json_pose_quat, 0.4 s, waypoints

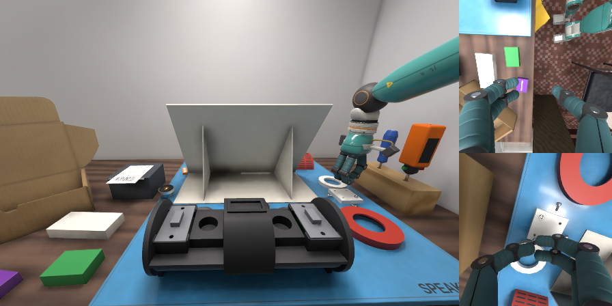R 551 -429 854, 0 1 -100, -24 97 1, 0, tips 0 -9 129, 12 8 130, -12 5 129. L 359 260 985, 0 0 -100, -99 15 1, 53, tips 0 36 146, 12 -35 146, -12 -34 147. Base. Head -9 19. Camera 200 -15 1084, 93 -15 -32, -16 -99 0
{"right": {"position": [0.551, -0.429, 0.854], "rotation": [0.000, -0.122, 0.993, 0.003], "gripper": 0.000, "thumb": [0.000, -0.009, 0.129], "index": [0.012, 0.008, 0.130], "middle": [-0.012, 0.005, 0.129]}, "left": {"position": [0.359, 0.260, 0.985], "rotation": [0.001, 0.650, -0.760, -0.002], "gripper": 0.053, "thumb": [0.000, 0.036, 0.146], "index": [0.012, -0.035, 0.146], "middle": [-0.012, -0.034, 0.147]}, "base": [0.000, 0.000, 0.000], "head": [-0.164, 0.329]}

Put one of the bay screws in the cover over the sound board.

{"right": {"position": [0.472, -0.411, 0.937], "rotation": [-0.001, -0.350, 0.937, 0.001], "thumb": [0.000, -0.008, 0.127], "index": [0.012, 0.005, 0.129], "middle": [-0.012, 0.006, 0.129]}, "left": {"thumb": [0.000, 0.035, 0.146], "index": [0.012, -0.034, 0.146]}}
